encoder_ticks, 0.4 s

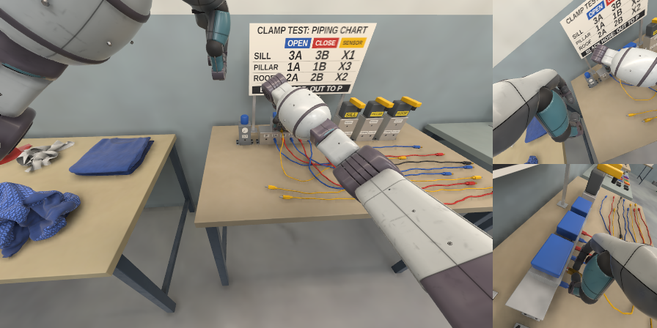R joints 99 17 -48 56 24 -106 113, 985 -238 95, 20 20 -96, -1 -98 -20, 0, tips 24 43 133, 29 70 136, 9 55 79. L joints 122 29 -56 113 67 -115 70, 655 22 429, 0 0 -100, -100 0 0, 13, tips 24 -34 133, 26 -81 135, 8 -55 93. Torso joints 418. Base. Head -4 40. Camera 227 -6 530, 76 -5 -64, -7 -100 0
3169,2245,1500,2680,2326,838,3336,0,24,43,133,29,70,136,9,55,79,3432,2373,1416,3335,2809,741,2847,13,24,-34,133,26,-81,135,8,-55,93,418,0,0,2048,2002,2503

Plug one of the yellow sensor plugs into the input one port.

3182,2230,1498,2639,2321,858,3325,0,27,61,124,31,51,124,9,56,79,3432,2373,1415,3333,2808,742,2845,13,24,-34,134,26,-81,135,8,-55,93,418,0,0,2048,2002,2503
